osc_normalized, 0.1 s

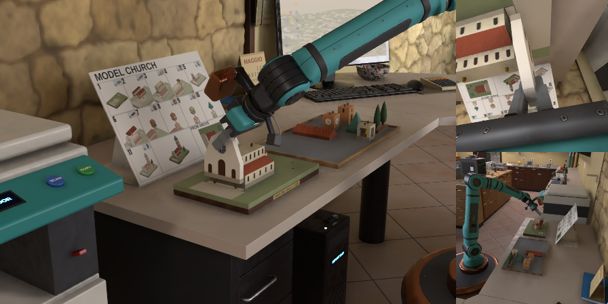R 763 84 133, 59 -39 -70, 55 83 0, 14. Camera 693 1395 535, 4 -95 -31, -100 -4 -1

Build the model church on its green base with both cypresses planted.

[-0.003, -0.006, -0.011, 0.000, 0.000, 0.000, 1.00]
